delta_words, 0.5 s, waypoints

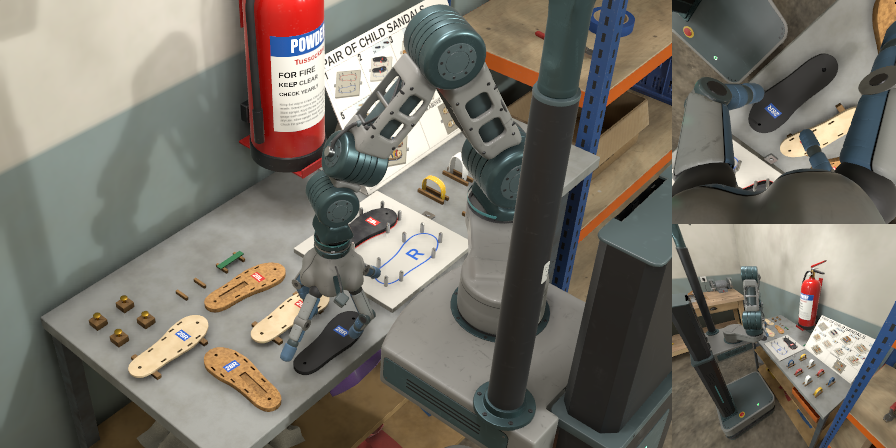R -2 1200 1210, 0 100 0, -80 0 60, 70, tips 0 -45 157, 124 0 138, 0 44 157, -124 0 138. Base. Camera 1263, 0 63 77, 100 0 0

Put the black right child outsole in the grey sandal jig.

R down 46 near 2 cw 2 open 1t500501501i500500499r500500500 B500500500
